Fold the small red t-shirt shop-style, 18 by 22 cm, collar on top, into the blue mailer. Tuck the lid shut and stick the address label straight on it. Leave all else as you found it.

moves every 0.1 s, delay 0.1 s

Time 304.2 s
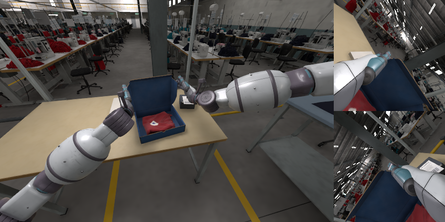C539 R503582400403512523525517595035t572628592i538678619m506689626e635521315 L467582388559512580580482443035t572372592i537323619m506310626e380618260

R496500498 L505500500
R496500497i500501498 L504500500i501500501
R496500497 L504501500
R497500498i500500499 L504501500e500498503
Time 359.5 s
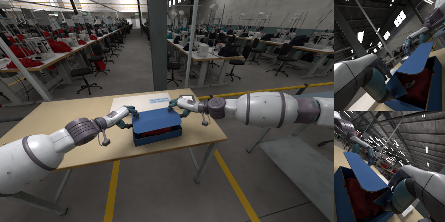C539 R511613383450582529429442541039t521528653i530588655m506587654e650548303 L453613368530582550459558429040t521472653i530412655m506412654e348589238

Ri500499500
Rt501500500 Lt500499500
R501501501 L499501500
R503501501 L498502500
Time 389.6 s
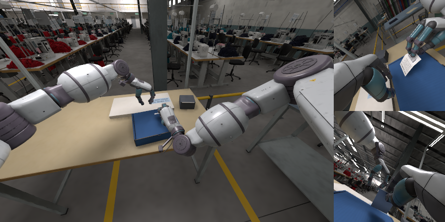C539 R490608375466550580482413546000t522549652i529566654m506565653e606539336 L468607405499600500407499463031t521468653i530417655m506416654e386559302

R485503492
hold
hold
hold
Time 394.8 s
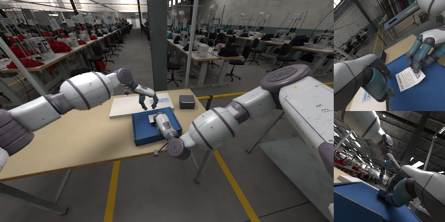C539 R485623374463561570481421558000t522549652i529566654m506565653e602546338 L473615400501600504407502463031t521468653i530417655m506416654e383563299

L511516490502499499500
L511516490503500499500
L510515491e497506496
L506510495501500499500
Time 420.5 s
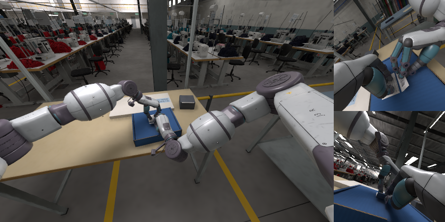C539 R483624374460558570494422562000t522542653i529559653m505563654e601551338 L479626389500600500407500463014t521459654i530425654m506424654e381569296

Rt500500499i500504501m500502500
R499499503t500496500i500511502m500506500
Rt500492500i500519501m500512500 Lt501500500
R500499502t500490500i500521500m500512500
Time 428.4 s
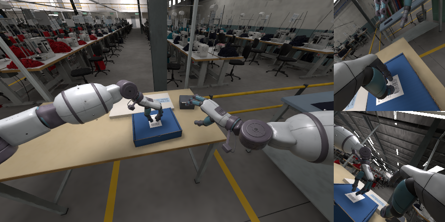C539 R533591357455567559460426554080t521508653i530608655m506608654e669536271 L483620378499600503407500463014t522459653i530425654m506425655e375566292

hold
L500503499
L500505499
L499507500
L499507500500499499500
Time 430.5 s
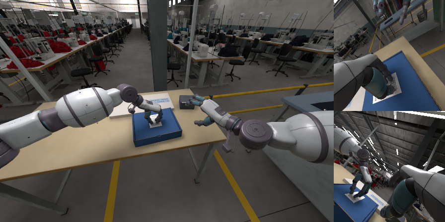C539 R533591357455567559460426554080t521508653i530608655m506608654e669536271 L482625378500600503407501462014t522459653i530425654m506425655e375569291

L500505500
L500506500
hold
hold
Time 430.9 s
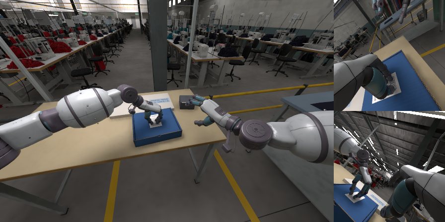C539 R533591357455567559460426553080t521508653i530608655m506608654e669536271 L482626378499600503407501462014t521459653i530425654m506425655e375570291

hold
L500505500t500500501
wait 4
L500499501
L500497500500500500500
L501496501499500502500
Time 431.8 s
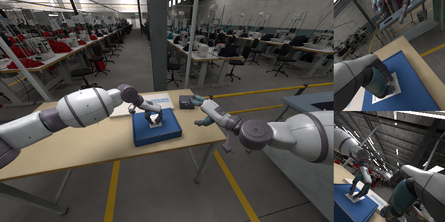C539 R533591357455567559460426553080t521508653i530608655m506608654e669536271 L482626378499600503407500462013t521459654i530425654m506425655e375570291

L501497501498500504500
L503497502498500505500
L503499501498500505500
L502500501498501503500
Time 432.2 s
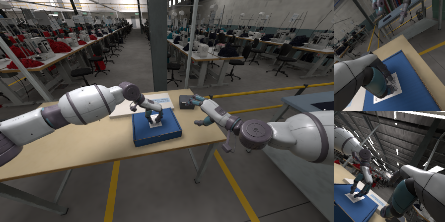C539 R533591357455567559460426553080t521508653i530608655m506608654e669536271 L482624378494600501408495462014t521459654i530425654m506425655e377567293

hold
hold
hold
L500501500
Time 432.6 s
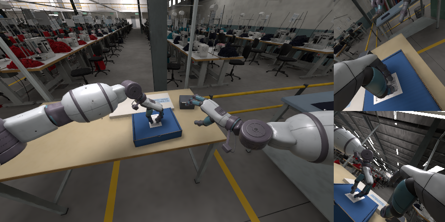C539 R533591357455567559460426554080t521508653i530608655m506608654e669536271 L483624378492600499407492463014t521459654i530425654m506425655e379566295

L500503500
L500505500
L500506500
L499506500
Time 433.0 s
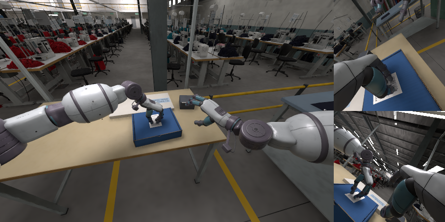C539 R533591357455567559460426554080t521508653i530608655m506608654e669536271 L483625378492600499407492463014t521459654i530425654m506425655e379567295

L499506499i500499501
L499507499m500499500
Lt500500499i500498501
hold
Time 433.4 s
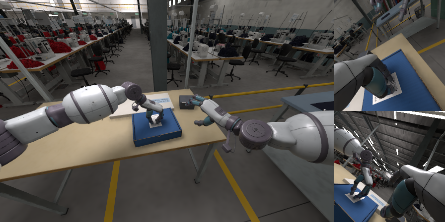C539 R533591357455567559460426553080t521508653i530608655m506608654e669536271 L483626379492600500407493463013t521459654i530427654m506425654e379568295

L498506499i500497501
Li500496501
hold
L499506500
hold
Li500496502
L500500500500500500500
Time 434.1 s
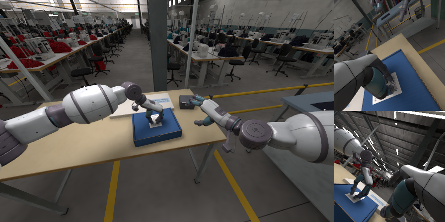C539 R533591357455567559460426553080t521508653i530608655m506608654e669536271 L483626379493600500407493463014t521459653i530426654m506425654e379568295

L499498500500500501500
L498498504i500496501
L496498511499499501500
L495499517498499501500i500501499
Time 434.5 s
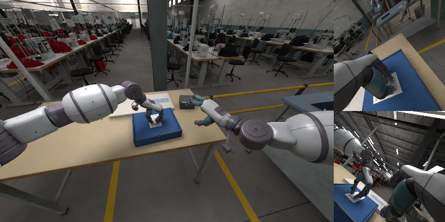C539 R533591357455567559460426554080t521508653i530608655m506608654e669536271 L482625379492600500407492463015t521459653i530422656m506425654e379567295

L495499520i500503499
L495499520499500501500
L494499520
L496499515499500500500e508496507
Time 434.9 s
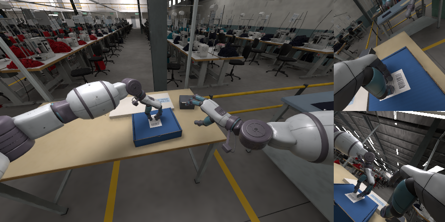C539 R533591357455567559460426554080t521508653i530608655m506608654e669536271 L480625386491600497408490462014t521459653i530424655m506425654e383567298

L498500507
hold
hold
hold
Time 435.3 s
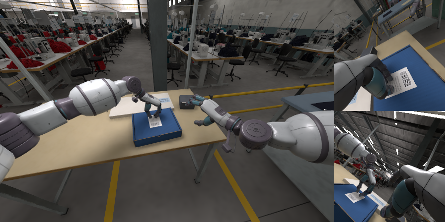C539 R533591357455567559460426554080t521508653i530608655m506608654e669536271 L479624390491600496408490463014t521459653i530425655m506425654e385566300

L499502500
L499505500
L499506500
L500506500
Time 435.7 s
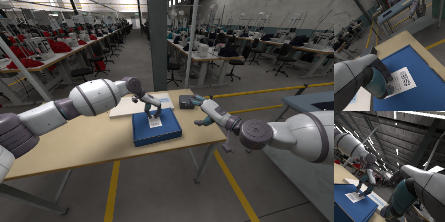C539 R533591357455567559460426553080t521508653i530608655m506608654e669536271 L479625390491600496408490463014t521459653i530425655m506425654e385566300

hold
L499506500
hold
Li500498500
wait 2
Li501497501
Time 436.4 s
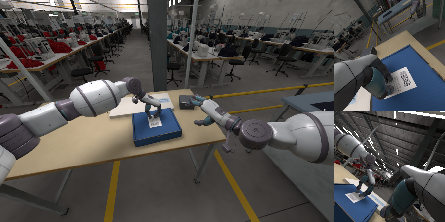C539 R533591357455567559460426553080t521508653i530608655m506608654e669536271 L479625390492600497408491462013t521459653i530426654m506425654e385567300

hold
Lm499499501
hold
L500500500500500500500t500503500i500494501m499496501
L500496500500500501500t500506501i500489502m500491501
L499491500t500509500i500485501m500487500
L499486499t500511500i500487500m501489500
L498483498t500512500m500491500
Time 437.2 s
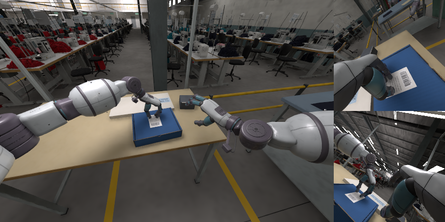C539 R533591357455567559460426554080t521508653i530608655m506608654e669536271 L479624390491600497408490462028t521464653i530415656m505417655e385566299

L490482492502496498500t500512500i500493499m500491500
L479483486505493495500t500512500i500493499m500490499
L472484482506491493500t500511500i500491500m500489500e459497466
L472483481506491493500t500511500i500490500m500489500
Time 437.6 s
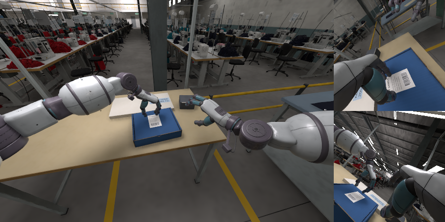C539 R533591357455567559460426554080t521508653i530608655m506608654e669536270 L475617387494600500410494458054t521479653i530404654m505405655e378564294

L473483481506491493500t500510500i500490500m500491500
L475485481506491494500
L474485482506491494500
L474483482506491493500
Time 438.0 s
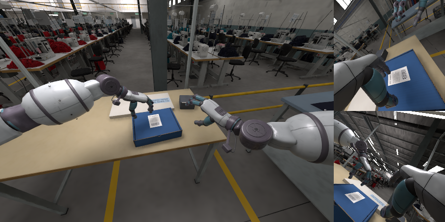C539 R533591357455567559460426553080t521508653i530608655m506608654e669536271 L464610380503600509416507446078t521491653i530393654m505393654e363563280

L473484481506490493500
L473485481506490493500e473496458
L472486477506490493500e473494454
L471488473506490493500
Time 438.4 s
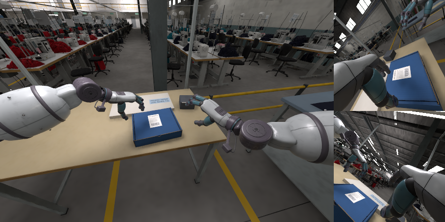C539 R533591357455567559460426553080t521508653i530608655m506608654e669536271 L454603373510598519426520436080t521492653i530392654m506392654e351563263

L471490470507489493500
L470489471508489492500
L470490470508489492500
L471489470507489492500
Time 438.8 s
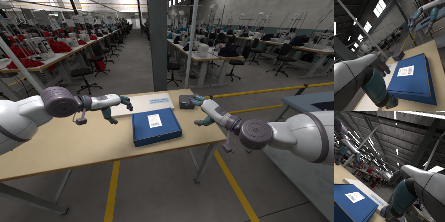C539 R533591357455567559460426553080t521508653i530608655m506608654e669536271 L442598361517594531439535428080t521492653i530392654m506392654e341561240

L472490470507489492500
L471490471507489492500
L471490471507488492500
L473490473507489493500
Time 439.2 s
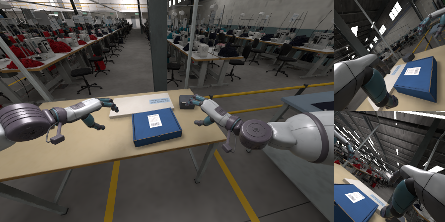C539 R533591357455567559460426553080t521508653i530608655m506608654e669536271 L430593349521587544456549424080t521492653i530392654m506392654e336558215

L484494482505494496500
hold
L500501501
hold
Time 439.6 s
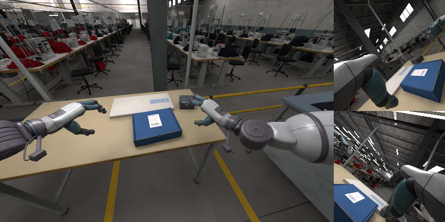C539 R533591357455567559460426553080t521508653i530608655m506608654e669536271 L423590342522582553467557425080t521492653i530392654m506392654e335553201

hold
hold
hold
L500500499
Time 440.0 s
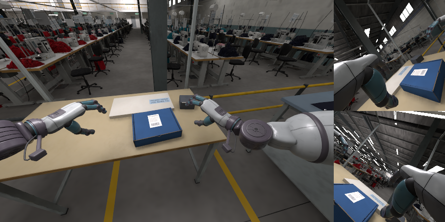C539 R533591357455567559460426553080t521508653i530608655m506608654e669536271 L423590342522582552467557424080t521492653i530392654m506392654e335553201

hold
hold
hold
hold
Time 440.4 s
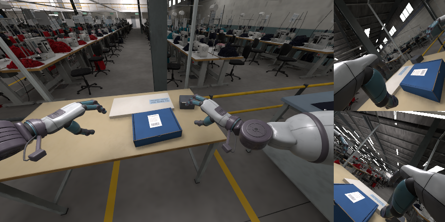C539 R533591357455567559460426554080t521508653i530608655m506608654e669536271 L423590342522582552467557424080t521492653i530392654m506392654e335553201

hold
hold
hold
hold
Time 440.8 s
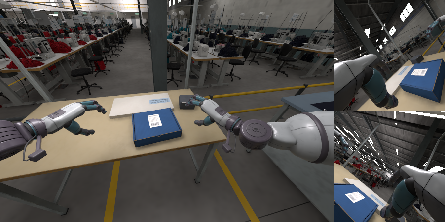C539 R533591357455567559460426554080t521508653i530608655m506608654e669536271 L423590342522582552467557424080t521492653i530392654m506392654e335553201

hold
hold
hold
hold
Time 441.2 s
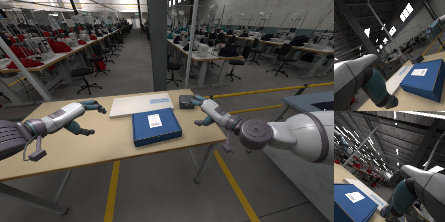C539 R533591357455567559460426554080t521508653i530608655m506608654e669536271 L423590342522582552467557424080t521492653i530392654m506392654e335553201

done
